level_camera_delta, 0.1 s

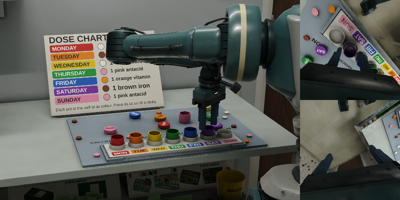R 583 402 1471, 0 100 0, -100 0 8, 110. L 186 574 1451, 1 100 1, -67 2 -74, 49. Base. Camera 641, 0 32 95, 100 -1 0

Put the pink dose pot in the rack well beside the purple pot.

R500500500 L492472519500500500504 B500500500
